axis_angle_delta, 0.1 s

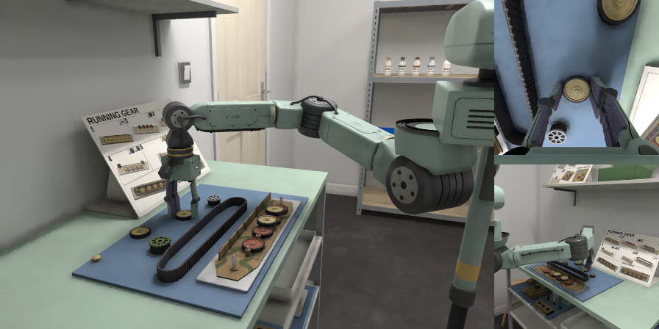R 777 -39 28, 0 0 -100, 100 1 0, 47. Base. Camera 302 706 417, 35 -89 -29, -93 -37 -1

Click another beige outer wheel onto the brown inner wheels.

position: 0.0 0.0 0.2; rotation: 0.49 -0.87 -0.03 0.1; gripper: 3.8
base: 0.0 0.0 0.0
